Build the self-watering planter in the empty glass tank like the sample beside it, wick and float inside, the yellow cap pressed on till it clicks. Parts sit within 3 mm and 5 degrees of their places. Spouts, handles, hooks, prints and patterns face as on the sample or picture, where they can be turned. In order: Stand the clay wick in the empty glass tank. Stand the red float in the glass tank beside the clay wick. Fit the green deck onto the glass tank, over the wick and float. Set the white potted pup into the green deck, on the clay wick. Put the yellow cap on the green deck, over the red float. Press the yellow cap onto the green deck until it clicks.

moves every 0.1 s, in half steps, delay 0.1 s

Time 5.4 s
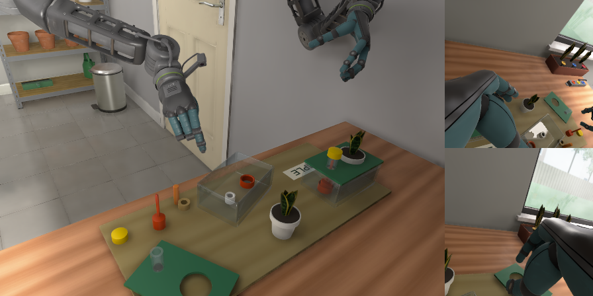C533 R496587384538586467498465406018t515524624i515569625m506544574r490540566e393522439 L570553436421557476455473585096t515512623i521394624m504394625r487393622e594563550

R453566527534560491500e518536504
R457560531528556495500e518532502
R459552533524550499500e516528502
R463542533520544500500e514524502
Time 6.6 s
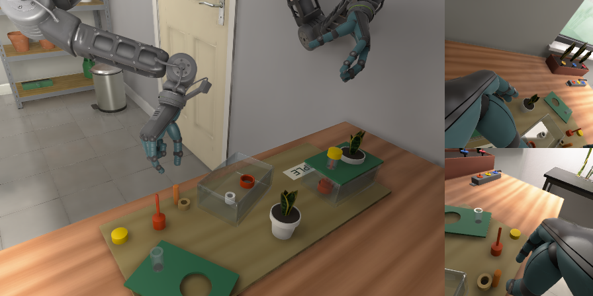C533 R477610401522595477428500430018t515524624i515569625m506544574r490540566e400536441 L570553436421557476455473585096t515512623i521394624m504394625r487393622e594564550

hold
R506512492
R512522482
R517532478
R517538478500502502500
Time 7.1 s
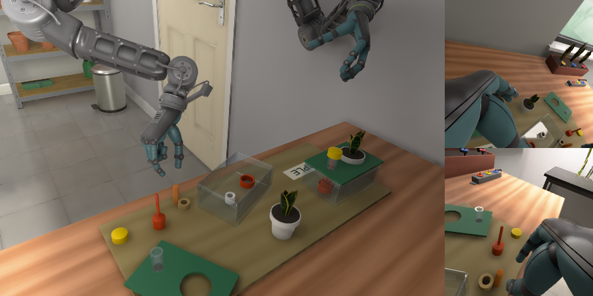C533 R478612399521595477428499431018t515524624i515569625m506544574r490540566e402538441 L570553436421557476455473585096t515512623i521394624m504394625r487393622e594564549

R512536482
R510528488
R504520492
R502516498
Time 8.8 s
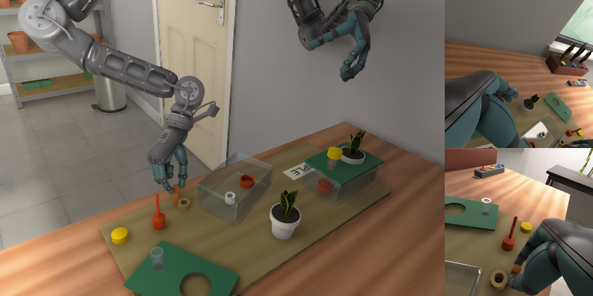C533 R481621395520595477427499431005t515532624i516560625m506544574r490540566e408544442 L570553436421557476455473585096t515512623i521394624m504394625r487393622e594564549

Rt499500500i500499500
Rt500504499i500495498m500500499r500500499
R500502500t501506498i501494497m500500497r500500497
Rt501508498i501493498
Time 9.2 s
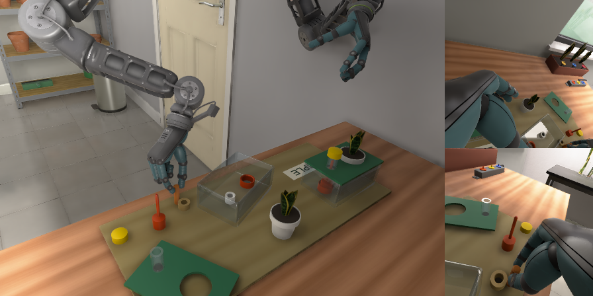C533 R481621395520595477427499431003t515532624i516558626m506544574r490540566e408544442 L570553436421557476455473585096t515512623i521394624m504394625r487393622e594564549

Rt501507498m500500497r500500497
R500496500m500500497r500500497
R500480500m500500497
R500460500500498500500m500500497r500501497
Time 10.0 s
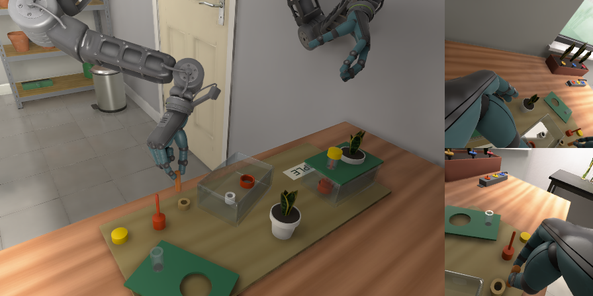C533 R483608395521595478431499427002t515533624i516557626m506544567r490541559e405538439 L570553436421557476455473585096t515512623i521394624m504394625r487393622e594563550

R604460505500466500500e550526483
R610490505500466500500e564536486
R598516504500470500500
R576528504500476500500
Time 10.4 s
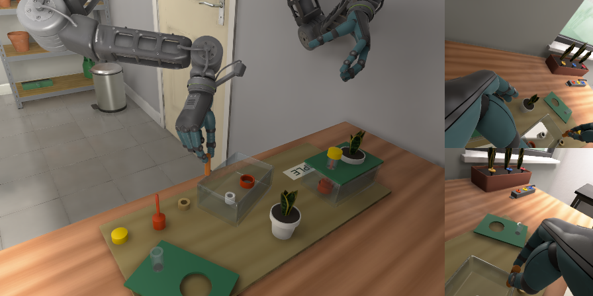C533 R503599395525595484450499414002t515533624i516557626m506544566r490541559e413542435 L570553436421557476455473585096t515512623i521394624m504394625r487393622e594563550

R544532501500484498500
R522530501500490498500
R504520500
hold
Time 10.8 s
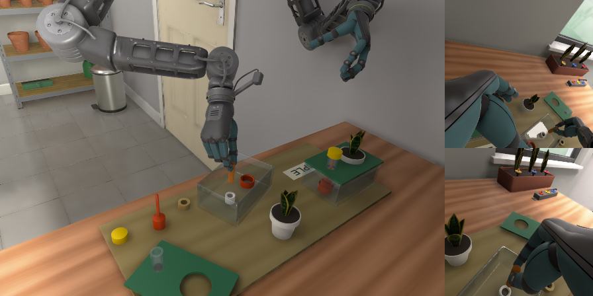C533 R514605395527595487461499408002t515533624i516557626m506544566r490541559e421547435 L570553436421557476455473585096t515512623i521394624m504394625r487393622e594563550

R500500500
hold
R500502500
R500514500498500500500
R498528500496500502500
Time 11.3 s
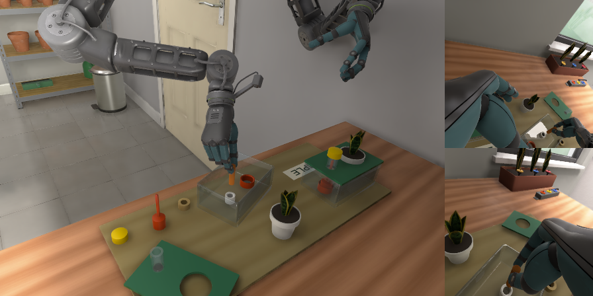C533 R514606396528595487462499408002t515533624i516557626m506544566r490541559e421547435 L570553436421557476455473585096t515512623i521394624m504394625r487393622e594563550

R500534502496500502500
R500534502
R500528500498500500500
R498524500
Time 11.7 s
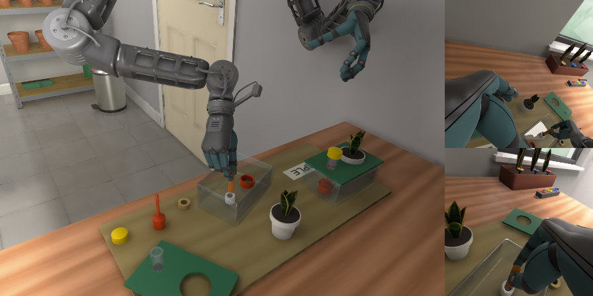C533 R514612396527595485462496408002t515533624i516557626m506544566r490541559e422549437 L570553436421557476455473585096t515512623i521394624m504394625r487393622e594563550

R500522500498500500500e506502500
R500522500
R502520500
R500518500
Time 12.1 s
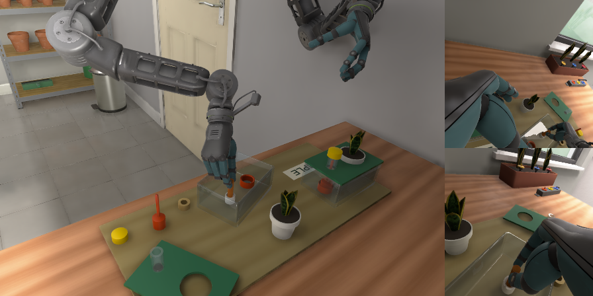C533 R514617395527595484462495408002t515533624i516557626m506544566r490541559e423550438 L570553436421557476455473585096t515512623i521394624m504394625r487393622e594563550

R500510500
hold
hold
hold
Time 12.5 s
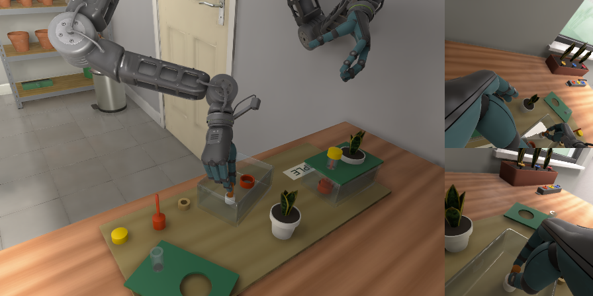C533 R514619395527595484462495408002t515533624i516557626m506544566r490541559e423551438 L570553436421557476455473585096t515512623i521394624m504394625r487393622e594563550

Rt501504499i501495498r500501499
R500500500t500501500i500498500r500501500
Rt500499500i500501500r500499500
R500496500t500497500i500503500r500499501
R498484500t500495500i499505500
R496468502t500493500i499509500m500500502r500500503
R494452502t500497500i499507500m500500504r500499505
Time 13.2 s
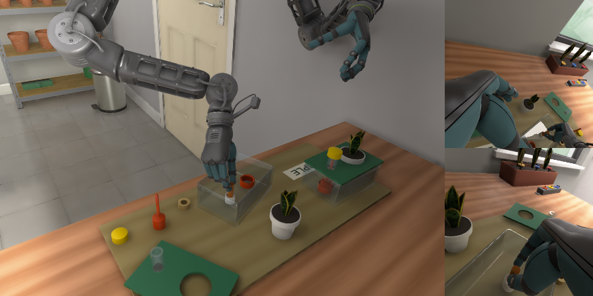C533 R513618396527595484462495408007t515530624i516560626m506544565r490541559e423550438 L570553436421557476455473585096t515512623i521394624m504394625r487393622e594563550

R494446504i500504500m500500504r500499505
R494452504m500501504r500500504
R496466504m500501503
R496482502m500500502
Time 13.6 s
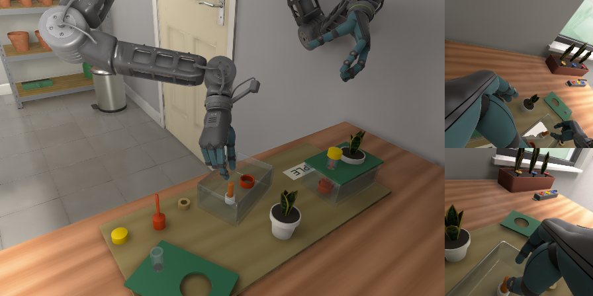C533 R512608396527595484462495408014t515527624i515567626m506544570r490540565e420547437 L570553436421557476455473585096t515512623i521394624m504394625r487393622e594563550

Rm500500502
hold
Rm500500502
R498500500i500499499
R484500494500504498500m500499501e488488496
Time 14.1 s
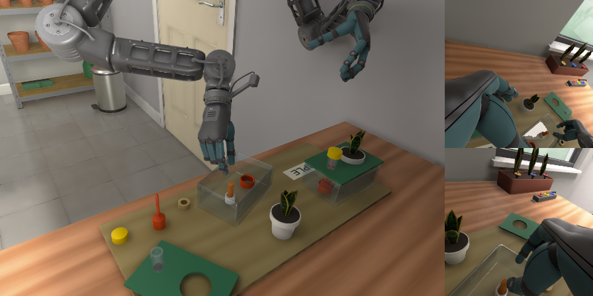C533 R512606396527595484462495408014t515527624i515567626m507544573r490540566e419547436 L570553436421557476455473585096t515512623i521394624m504394625r487393622e594563550

R464500489498508494500i500499500
R440500481496512490500
R419500476496516488500
R403498468494520486500
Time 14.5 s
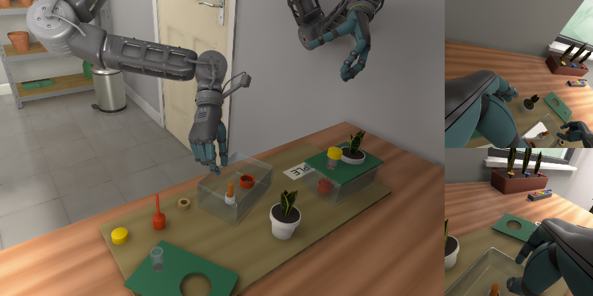C533 R505606394530594482457496410013t515527624i515566625m507543574r490540566e413543437 L570553436421557476455473585096t515512623i521394624m504394625r487393622e594563550

R395498465494522484500e428434506
R395498465494522484500e436428504
R399498468492522486500e446430505
R415498472492518488500
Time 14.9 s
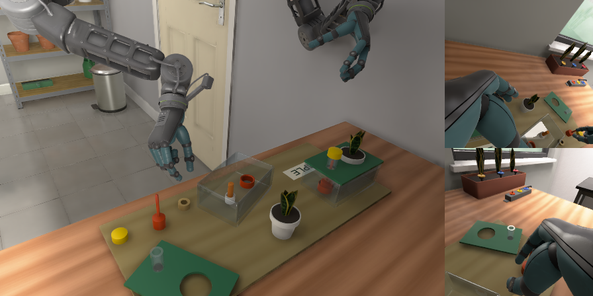C533 R484605388536589473444498417013t515527624i515566626m507543574r490540566e399530439 L570553436421557476455473585096t515512623i521394624m504394625r487393622e594564550

R431498478494514490500
R450498485496510494500
R466500489498506498500
R484500494
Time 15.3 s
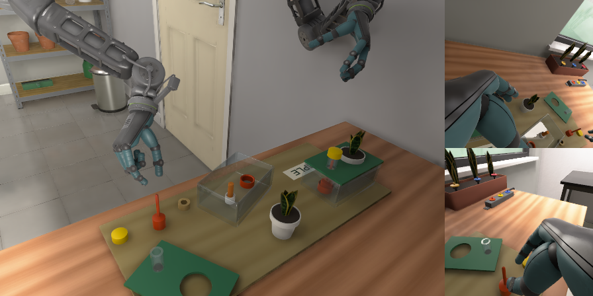C533 R469604383540585465436498424013t515527624i515566626m507543574r490540566e392519440 L570553436421557476455473585096t515512623i521394624m504394625r487393622e594563550

R494500498
hold
hold
R514512488
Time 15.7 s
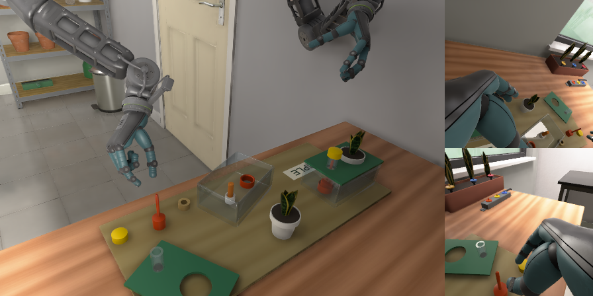C533 R467604382539585464435498424013t515527624i515566626m507543574r490540566e391518440 L570553436421557476455473585096t515512623i521394624m504394625r487393622e594563550

R527522479
R533530475
R527530479
R516528484
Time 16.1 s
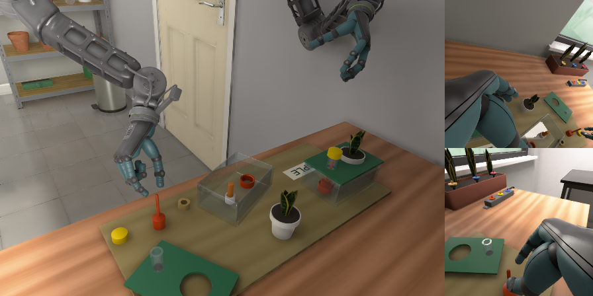C533 R472609378539585464435498424013t515527624i515566626m507543574r490540566e394525440 L570553436421557476455473585096t515512623i521394624m504394625r487393622e594563550

R508520492
R504512498
hold
hold
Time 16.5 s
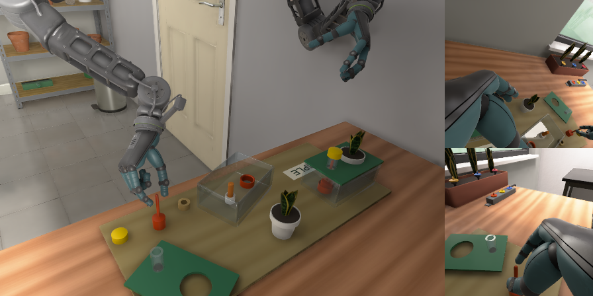C533 R474613376539585464435498424013t515527624i515566626m507543574r490540566e397530440 L570553436421557476455473585096t515512623i521394624m504394625r487393622e594563550

hold
Rt500504500i500495500
R498502500
Rt500504500i500494500
Rt500504500i501494500
Ri501494500
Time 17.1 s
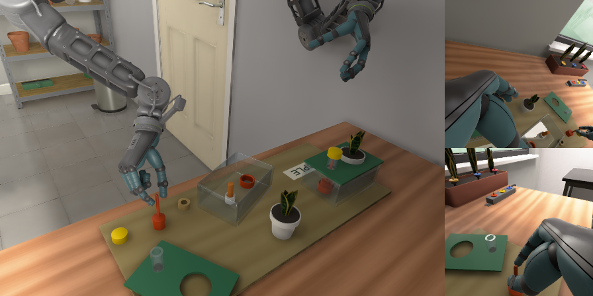C533 R474613376539585464435498424007t515531624i516561626m507543574r490540566e397530440 L570553436421557476455473585096t515512623i521394624m504394625r487393622e594563550

Rt500504500i501494500
Rt499504500i500494500
Rt499504500i500495499
Rt500501500i500497499
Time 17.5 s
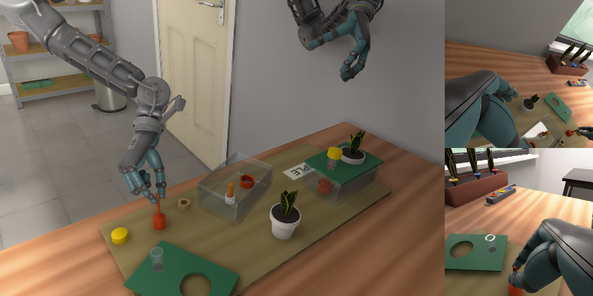C533 R474613376539585464435498424000t515535624i516555626m507543574r490540566e397530440 L570553436421557476455473585096t515512623i521394624m504394625r487393622e594563550

Rt501505498i501494497m500500499r500500499
Rt501506498i501493498m500500497r500500497
Rt501507498i501493498
Rm500500497r500500497
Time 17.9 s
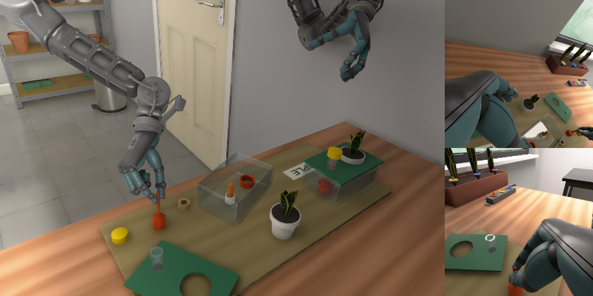C533 R474613376539585464435498424000t515535624i516553626m507543573r490541564e397530440 L570553436421557476455473585096t515512623i521394624m504394625r487393622e594563550

Rm500500497r500500497
Rm500500497
Rm500500497r500501497
hold
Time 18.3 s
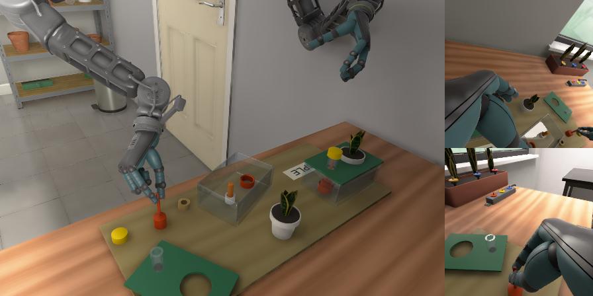C533 R474613376539585464435498424000t515535624i516553626m507543568r490541560e397530440 L570553436421557476455473585096t515512623i521394624m504394625r487393622e594563550

Rm500501498
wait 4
R500484500
R502464502
R506440504500498500500
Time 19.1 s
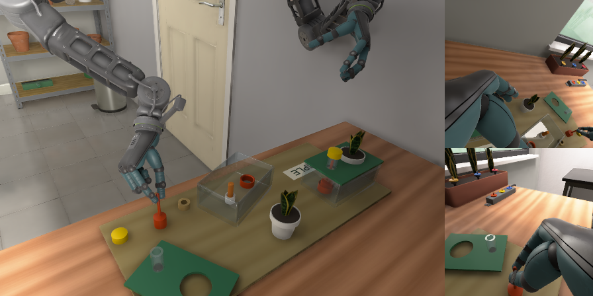C533 R474612376539585464435498424000t515535624i516553626m507544566r490542559e397529440 L570553436421557476455473585096t515512623i521394624m504394625r487393622e594563550

R514426508500496500500
R533422523500490500500
R553426537500486500500
R571448550500484500500e512506490
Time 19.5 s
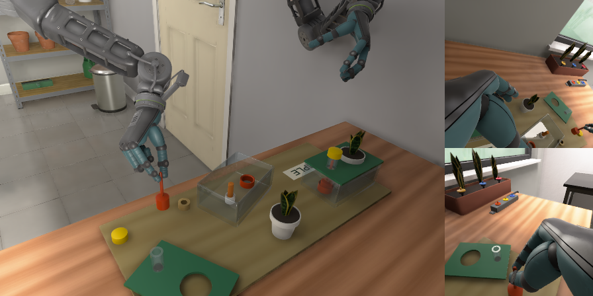C533 R477598379540585466437498422000t515535624i516553626m507544566r490542559e394522438 L570553436421557476455473585096t515512623i521394624m504394625r487393622e594563550

R581470556500484500500
R587490562500484500500
R588500564500484500500
R588504564500482500500
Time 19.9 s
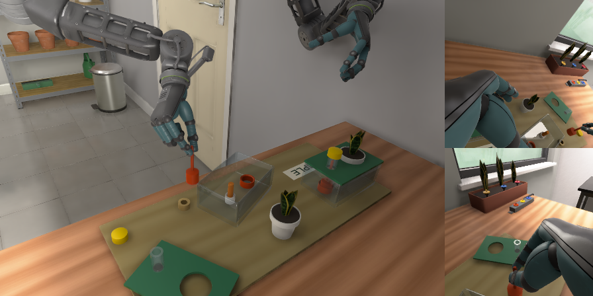C533 R493590390544585470447498416000t515535624i516553626m507544566r490542559e399528437 L570553436421557476455473585096t515512623i521394624m504394625r487393622e594563550

R589504562500482498500e554562503
R585504560500484498500e556556501
R579504558500486500500e558552503
R567504550500488500500e552542505
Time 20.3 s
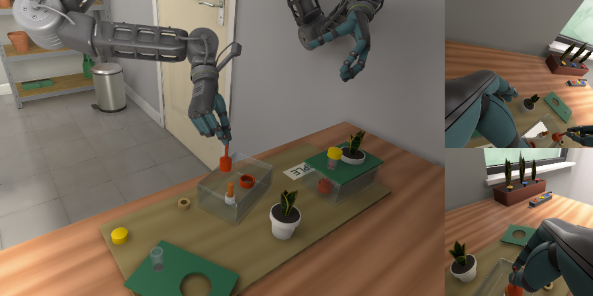C533 R512591403547585476457498410000t515535624i516553626m507544566r490542559e410542438 L570553436421557476455473585096t515512623i521394624m504394625r487393622e594563550

R555504539500490500500
R539502527500492500500
R528500519
R514500510
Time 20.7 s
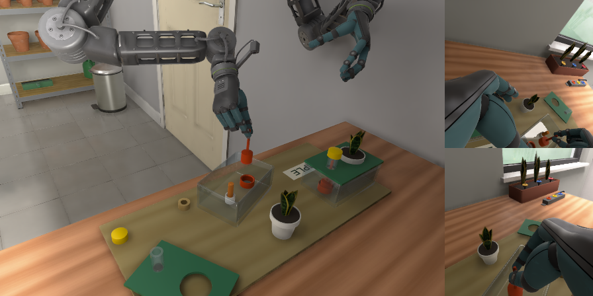C533 R524592412548585479464498407000t515535624i516553626m507544566r490542559e419549439 L570553436421557476455473585096t515512623i521394624m504394625r487393622e594563550

hold
hold
hold
R498516500
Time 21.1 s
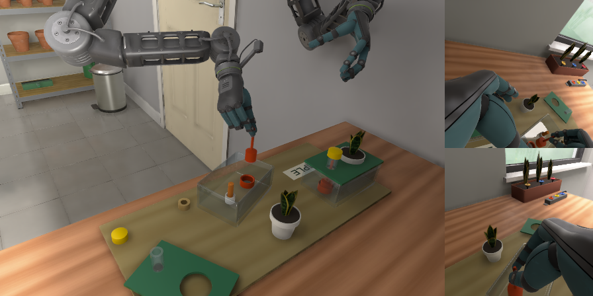C533 R526592413549585480464498407000t515535624i516553626m507544566r490542559e421550439 L570553436421557476455473585096t515512623i521394624m504394625r487393622e594563550

R498532500
R498544500498500500500
R500548500496500500500
R500546500e506508506
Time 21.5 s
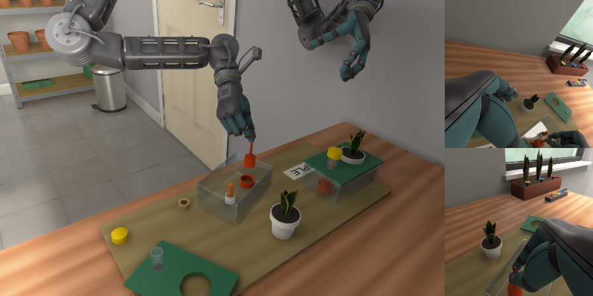C533 R525597413549585479464498407000t515535624i516553626m507544566r490542559e421552441 L570553436421557476455473585096t515512623i521394624m504394625r487393622e594563550

R500538500498500500500
R500528498
R500524500
R500522500
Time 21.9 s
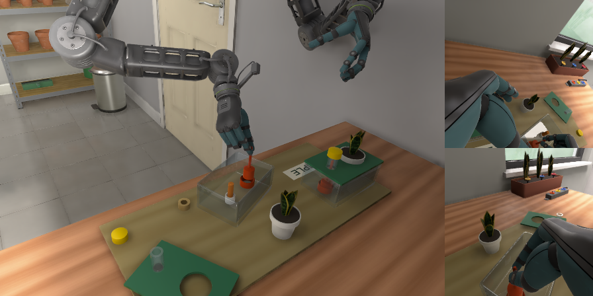C533 R525606412549585478464496407000t515535624i516553626m507544566r490542559e422553442 L570553436421557476455473585096t515512623i521394624m504394625r487393622e594563550

R500522500
R500520502
R500518502
hold
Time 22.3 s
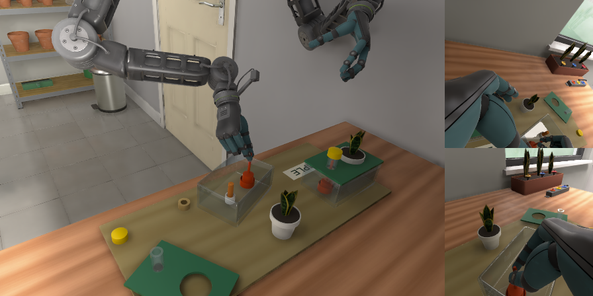C533 R525610413549585478464496407000t515535624i516553626m507544566r490542559e422554443 L570553436421557476455473585096t515512623i521394624m504394625r487393622e594563550

hold
hold
Rt501505499i501495499
Rt500502500i500498500
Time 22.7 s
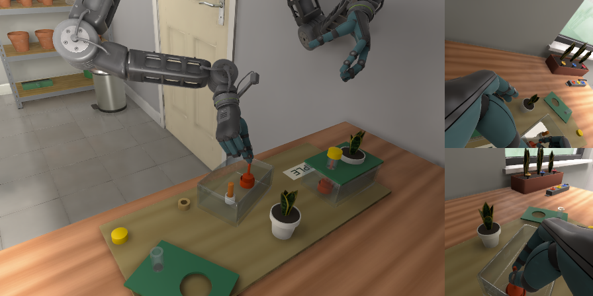C533 R525611413549585478464496407000t515535624i516553626m507544566r490542559e422555444 L570553436421557476455473585096t515512623i521394624m504394625r487393622e594563550

Rt500499500i500501500
R498498500t500497500i500503500
R494490502t500495500i499509501
R488480504t500491499i498516500m500499504r500499503
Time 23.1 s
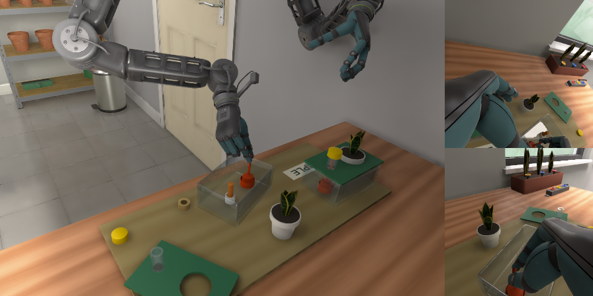C533 R525611413548585478464496407001t515532625i517552626m507544566r490542559e422555444 L570553436421557476455473585096t515512623i521394624m504394625r487393622e594563550

R482474508t500494499i498517500m500499505r500499505
R478472509t500499500i499506498m500500506r500499505
R480476508t500502500m500499503r500500504
R486482506m500500502e488486494
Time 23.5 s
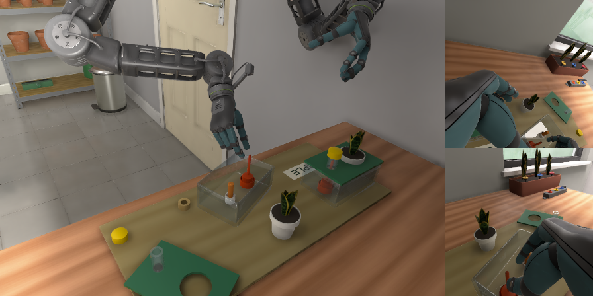C533 R521606414549585478464496407013t515527624i515567626m507544572r490540564e418552443 L570553436421557476455473585096t515512623i521394624m504394625r487393622e594563550

R492492504m500500502e494492494
Ri500499500r500500501e500498496
hold
hold
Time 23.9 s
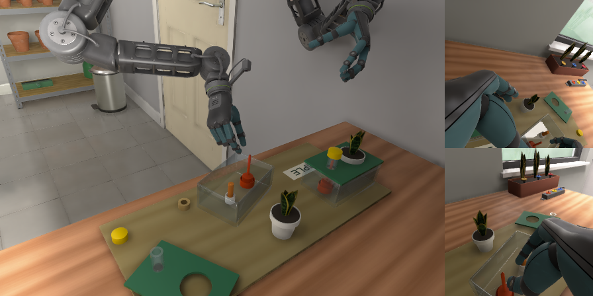C533 R520604415549585478464496407011t515528624i515565625m507543574r490540566e416551442 L570553436421557476455473585096t515512623i521394624m504394625r487393622e594564550

hold
Rt500496501i500506501m499500504r500499501
Rt499484503i500516502m499502520r500498513
Rt500473502i501530501m497522542r499507537
Rt501470499i503529499m496555544r497544552
